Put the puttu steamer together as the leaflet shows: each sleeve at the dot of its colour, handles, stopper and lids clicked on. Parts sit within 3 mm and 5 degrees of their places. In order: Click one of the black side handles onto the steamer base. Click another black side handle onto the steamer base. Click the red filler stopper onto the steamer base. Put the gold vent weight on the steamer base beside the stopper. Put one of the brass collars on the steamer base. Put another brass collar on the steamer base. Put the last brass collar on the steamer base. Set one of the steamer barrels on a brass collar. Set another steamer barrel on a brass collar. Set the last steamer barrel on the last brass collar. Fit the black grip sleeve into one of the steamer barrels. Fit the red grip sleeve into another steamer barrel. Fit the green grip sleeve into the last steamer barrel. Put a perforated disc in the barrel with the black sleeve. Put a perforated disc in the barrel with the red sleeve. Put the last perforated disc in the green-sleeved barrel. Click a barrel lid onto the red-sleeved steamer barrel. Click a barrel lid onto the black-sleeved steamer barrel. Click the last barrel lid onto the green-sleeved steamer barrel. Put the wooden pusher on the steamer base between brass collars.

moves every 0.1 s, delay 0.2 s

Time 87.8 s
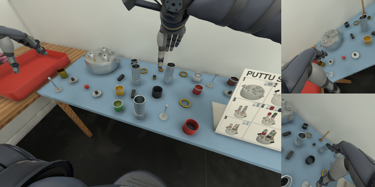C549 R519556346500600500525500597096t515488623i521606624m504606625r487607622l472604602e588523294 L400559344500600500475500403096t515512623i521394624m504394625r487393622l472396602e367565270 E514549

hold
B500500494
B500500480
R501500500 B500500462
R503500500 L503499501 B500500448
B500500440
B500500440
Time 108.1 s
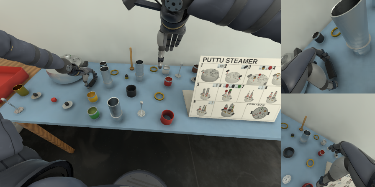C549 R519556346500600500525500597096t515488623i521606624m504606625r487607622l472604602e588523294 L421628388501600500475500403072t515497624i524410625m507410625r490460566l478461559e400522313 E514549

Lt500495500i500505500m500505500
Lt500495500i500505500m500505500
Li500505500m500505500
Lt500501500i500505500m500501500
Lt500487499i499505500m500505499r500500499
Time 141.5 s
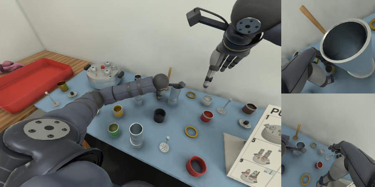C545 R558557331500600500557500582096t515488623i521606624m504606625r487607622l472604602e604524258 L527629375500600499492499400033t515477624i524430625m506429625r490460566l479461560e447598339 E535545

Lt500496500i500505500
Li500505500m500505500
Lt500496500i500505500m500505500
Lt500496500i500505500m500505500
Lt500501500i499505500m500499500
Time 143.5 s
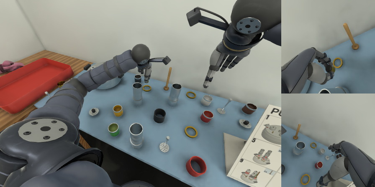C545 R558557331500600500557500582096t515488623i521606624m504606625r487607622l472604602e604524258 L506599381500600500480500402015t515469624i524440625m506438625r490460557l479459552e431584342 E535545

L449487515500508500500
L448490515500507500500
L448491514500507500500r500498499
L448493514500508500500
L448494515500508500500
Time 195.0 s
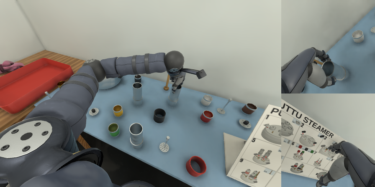C545 R639574257500600500557500582096t515488623i521606624m504606625r487607622l472604602e619552161 L547602365500600499444499417047t515485625i524423626m506423625r490460566l479461560e453567351 E535545

Lt501483497i499507498m500507497r500500497l500500498
Lt502476495i499510498m499510497l501500497
L499494500r500500497
L497483502i499512498m500511497r500500497l501499497
L488474508501498499500r500500497
L474471517501496499500r500500497l500500498
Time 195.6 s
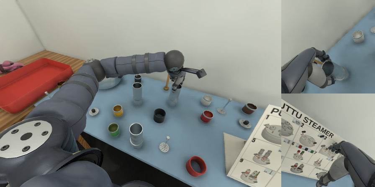C545 R639574257500600500557500582096t515488623i521606624m504606625r487607622l472604602e619552161 L547600365500600499443499418043t515483624i524425625m506425625r490460563l480461557e453566351 E535545

L463473524500495500500r500500497l500500498e469486498
L458476528499495500500e466486496
L457479529500494500500r500499497l500499498e465489494
L456481529500494501500e468490493
L456482529500494501500
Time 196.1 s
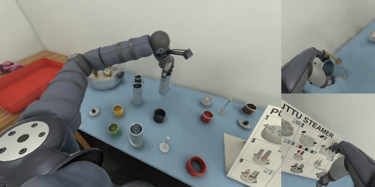C545 R639575257500600500557500582096t515488623i521606624m504606625r487607622l472604602e619552161 L530587376501600500450500413043t516483624i524425625m507425625r490460559l479460553e441560350 E535545

L456483530500494500500r499499499l500499499
L456483530500493500500
L455485530500493500500
L455486530500494500500r500499499l500499499
L455486530501494500500
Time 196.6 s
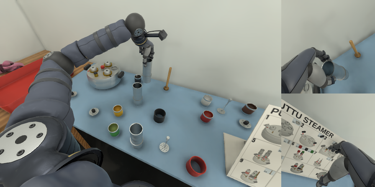C545 R639574257500600500557500582096t515488623i521606624m504606625r487607622l472604602e619552161 L506578392500600500461500408043t516483624i524425625m507425625r490459557l478459552e425556345 E535545

L455486530501494500500
L455488530500494500500e486494494
L455488530500493500500e490493493
L455488530501493501500e492494495
L455490530501494501500
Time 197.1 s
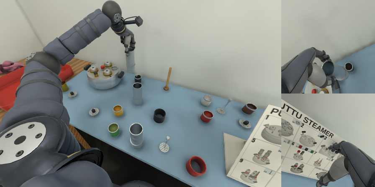C545 R639575257500600500557500582096t515488623i521606624m504606625r487607622l472604602e619552161 L482571408501600500471500404043t516483624i524425625m507425625r490458556l478458551e416555341 E535545

L455491530500494500500
L454492530500493500500
L454493531501493500500
L456496530501494500500
L458500529501494500500
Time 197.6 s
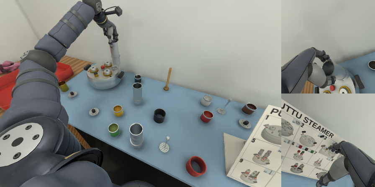C545 R639575257500600500557500582096t515488623i521606624m504606625r487607622l472604602e619552161 L457567425501600500483500401043t516483624i524425625m507425625r490458556l478458551e414552340 E535545

L467507523501495501500
L481515513501497501500
L494515504
L499508500
hold
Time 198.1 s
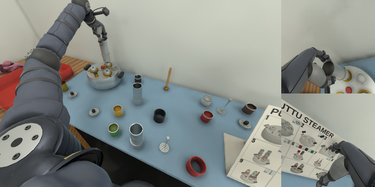C545 R639575257500600500557500582096t515488623i521606624m504606625r487607622l472604602e619552161 L440571436500600500491500400043t516483624i524425625m507425625r490458556l478458551e417552341 E535545

hold
hold
L500501500
L500503500499500500500
L500504500
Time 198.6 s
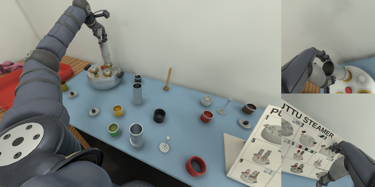C545 R639575257500600500557500582096t515488623i521606624m504606625r487607622l472604602e619552161 L440572437500600501491501400043t516483624i524425625m507425625r490458556l478458551e416553341 E535545

L501505500499499500500
L501505499
L501505499
L500505499
L499505500
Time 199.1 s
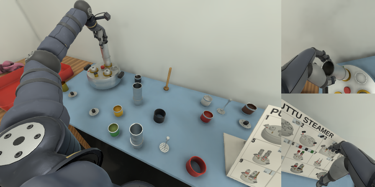C545 R639575257500600500557500582096t515488623i521606624m504606625r487607622l472604602e619552161 L441575436500600499492499400043t516483624i524425625m507425625r490458556l478458551e416553341 E535545

L499505500
L500504500
hold
hold
Lt501479496i498511498m500510498r500499500
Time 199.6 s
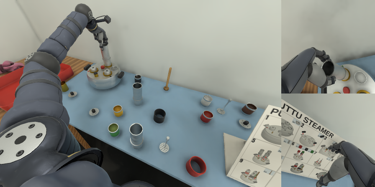C545 R639575257500600500557500582096t515488623i521606624m504606625r487607622l472604602e619552161 L440578437500600499492499400043t516483624i524425625m507425625r490458556l478458551e415554340 E535545

L500500499t500490499i499505499m500505499
Lt500501500i500499500m500499500r500501500
Lt500502500i500498500m500498500r500501500
L500500500t500502500i500497500m500497500
Lt500503500i500497500m500497500
Lt500506500i500493500m500493500r500501502l500501502
Lr500501503l500501503
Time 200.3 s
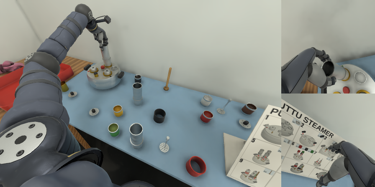C545 R639575257500600500557500582096t515488623i521606624m504606625r487607622l472604602e619552161 L440578437500600499492499400048t515485624i524423625m507423625r490458556l478458551e415555340 E535545

Lr500501507l501502506
Lt500501500l500501504
Li499500500r500500504l500500503
Re500500501 L500492500r500500502l500500502e501494500
L500480500r500500502
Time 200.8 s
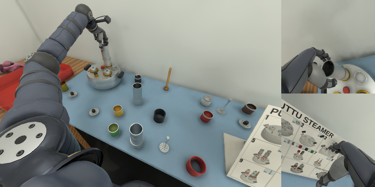C545 R639575257500600500557500582096t515488623i521606624m504606625r487607622l472604602e619552161 L440578437500600499492499400060t515491624i524416625m507416625r490460562l478460556e415555341 E535545

L506471493500502500500r500500502
L514468482500504500500r500500502l500500501
L522475470500506500500
L529488461500508500500
L533500457500510500500l501501501
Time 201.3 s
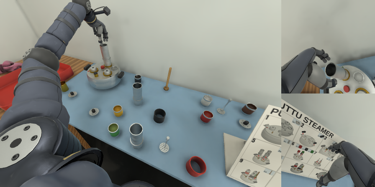C545 R639575257500600500557500582096t515488623i521606624m504606625r487607622l472604602e619552161 L443567433500600499489499401060t515491624i523416625m507416625r490460565l478460558e415551341 E535545

L534506456499510499500
L534510456499510499500
L534511456499509500500
L534513456499509500500
L534515457499510499500
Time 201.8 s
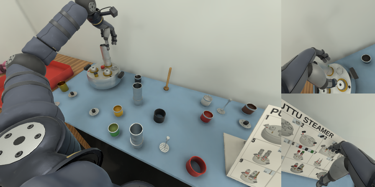C545 R639575257500600500557500582096t515488623i521606624m504606625r487607622l472604602e619552161 L460566411500600500473500404060t515491624i523416625m507416625r490460566l479461559e405553334 E535545

L534517457499510499500e492500494
L534518458499509500500e495500497
L533519458500509500500e498501499
L532521459499509499500e500503501
L530523461499509499500e502503502
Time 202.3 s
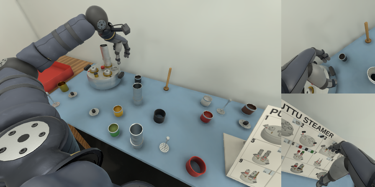C545 R639575257500600500557500582096t515488623i521606624m504606625r487607622l472604602e619552161 L478574388500600500457500410060t515491624i523416625m507416625r490460566l479461559e401554330 E535545

L528526463500508500500e505503504
L522525471500506500500
L515522482499504499500
L508515491
L502507496500501500500
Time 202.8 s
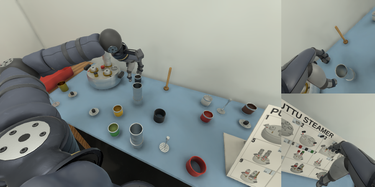C545 R639575257500600500557500582096t515488623i521606624m504606625r487607622l472604602e619552161 L493587368500600500445500417060t515491624i523416625m507416625r490460566l479461559e402556331 E535545

hold
hold
L500501501i500499500m500499500
L500508501t500502500i500498500m500498500
L500516501
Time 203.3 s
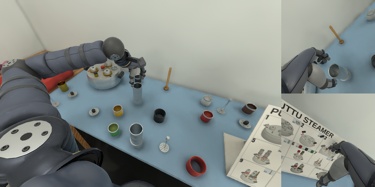C545 R639575257500600500557500582096t515488623i521606624m504606625r487607622l472604602e619552161 L495591366500600500443500418060t515491624i523416625m507416625r490460566l479461559e402556332 E535545

L499520501
L500520501
L500518500
L500514500
L500507500
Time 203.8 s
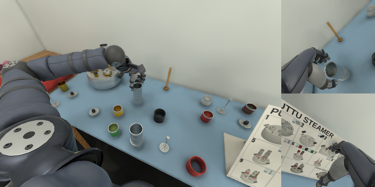C545 R639575257500600500557500582096t515488623i521606624m504606625r487607622l472604602e619552161 L495598366500600500443500418063t515492624i523414625m507414625r490460566l479461559e402558331 E535545

hold
hold
Lt500496500i500504500m500504500
Lt500495500i500505500m500505500
Lt500495500i500505500m500505500
Lt500495500i500505500m500505500
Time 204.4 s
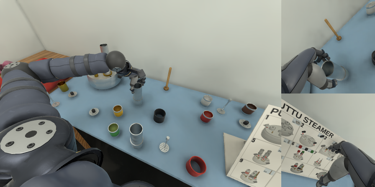C545 R639575257500600500557500582096t515488623i521606624m504606625r487607622l472604602e619552161 L495602366500600500443500418062t515492624i523415625m507415625r490460566l479461559e402558331 E535545

Lt500496500i500505500m500505500
Lt500496500i500505500m500505500
Lt500496500i500505500m500505500
Lt500501500i500505500m500505500
Lt500495500i500502500m500502500
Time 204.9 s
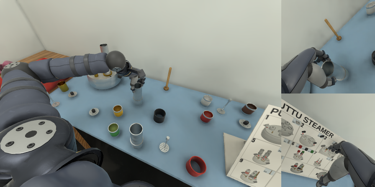C545 R639575257500600500557500582096t515488623i521606624m504606625r487607622l472604602e619552161 L495602366500600500443500418047t515485624i523423625m507423625r490460566l479461559e401558331 E535545

Lt501486498i500504499m500504498r500500497l500500498
Lt501477495i499507498m499507497
Lt501478495i499509498m499509497r500500497l501500497
L499498500t501478495i499512498m499512497r500500497l501499497
L498488502t501480496i499513498r500500497
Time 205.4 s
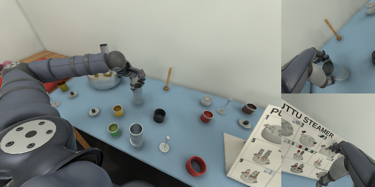C545 R639575257500600500557500582096t515488623i521606624m504606625r487607622l472604602e619552161 L495602366500600500443500418043t515482624i524424625m506424625r490460564l479461558e402558331 E535545

L495476505r500500497l500500498
L485468513t501479496r500500497l500500498
L474465522
L467466528i499511498r500499497l500499498
L464469531
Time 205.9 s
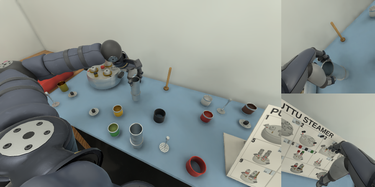C545 R639575257500600500557500582096t515488623i521606624m504606625r487607622l472604602e619552161 L491592370500600500443500418042t515483624i524425625m506425625r491460560l479460554e400557329 E535545

L463472533
L462474533500499501500m501511497r499499499l500499499
L461475533500499501500
L461477534
L461479534i498511498r500499499l500499499
